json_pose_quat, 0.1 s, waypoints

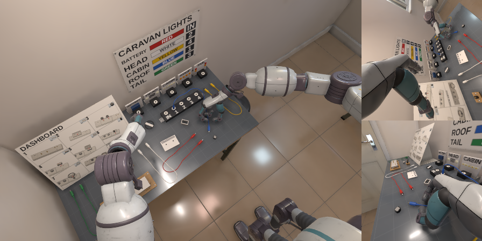R 684 76 817, -50 35 -79, 57 82 0, 9, tips 24 38 134, 26 79 136, 9 55 93. L 710 484 1123, 52 25 -82, -43 90 0, 119, tips 21 14 152, 30 -130 154, 6 -130 154. Base. Camera 366 462 1911, 34 -22 -92, -53 -85 0
{"right": {"position": [0.684, 0.076, 0.817], "rotation": [0.307, -0.282, -0.904, -0.097], "gripper": 0.009, "thumb": [0.024, 0.038, 0.134], "index": [0.026, 0.079, 0.136], "middle": [0.009, 0.055, 0.093]}, "left": {"position": [0.710, 0.484, 1.123], "rotation": [0.296, -0.210, 0.929, 0.068], "gripper": 0.119, "thumb": [0.021, 0.014, 0.152], "index": [0.030, -0.130, 0.154], "middle": [0.006, -0.130, 0.154]}, "base": [0.000, 0.000, 0.000]}

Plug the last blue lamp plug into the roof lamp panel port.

{"right": {"position": [0.678, 0.083, 0.815], "rotation": [0.304, -0.283, -0.905, -0.096], "thumb": [0.024, 0.037, 0.134], "index": [0.026, 0.080, 0.136], "middle": [0.009, 0.054, 0.092]}, "left": {"position": [0.709, 0.485, 1.124], "rotation": [0.296, -0.211, 0.929, 0.067], "thumb": [0.021, 0.013, 0.152]}, "base": [-0.001, 0.000, 0.000]}
